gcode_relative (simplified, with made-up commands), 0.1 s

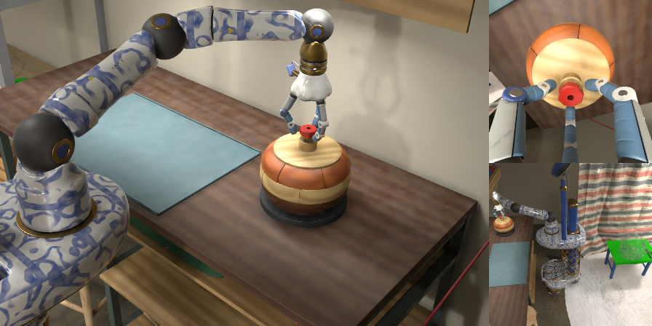R 618 -223 210, 0 -1 -100, 63 -77 0, 52, tips 0 -34 147, 30 17 147, -29 17 147. Base. Camera -409 -944 918, 63 56 -54, 67 -74 1

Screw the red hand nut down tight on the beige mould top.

G91 G1 X0.0 Y0.4 Z0.0 A0.0 B0.1 C12.1 S51.5
